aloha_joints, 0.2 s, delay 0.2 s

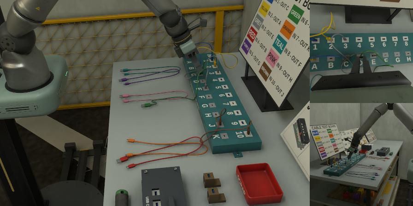R joints 14 40 26 106 -70 26 61, 644 19 85, 44 -13 -89, 1 -99 15, 9. Torso joints 564. Camera 432 -1041 656, 3 83 -55, 100 -7 -5
[0.247, 0.693, 0.447, 1.843, -1.216, 0.461, 1.064, 0.08, 0.564]

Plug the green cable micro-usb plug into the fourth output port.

[0.190, 0.734, 0.373, 1.844, -1.315, 0.406, 1.180, 0.00, 0.564]
